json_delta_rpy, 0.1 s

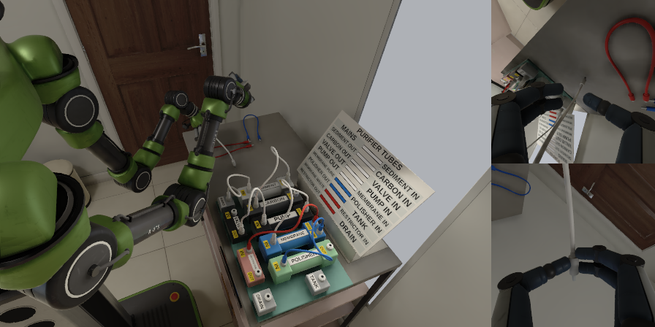R 618 341 1252, 42 88 -22, -57 44 69, 5, tips 0 -11 126, 12 11 130, -12 12 131. L 501 403 967, 23 -59 -77, 68 67 -31, 26, tips 0 22 129, 12 -21 130, -12 -21 131. Base. Camera 250 -514 1757, 30 65 -70, 91 -41 1

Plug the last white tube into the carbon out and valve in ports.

{"right": {"grip": 0.00}, "left": {"position": {"x": 6.9, "y": -7.0, "z": -11.6}, "rotation": {"roll": -1.8, "pitch": -2.2, "yaw": 0.4}}}
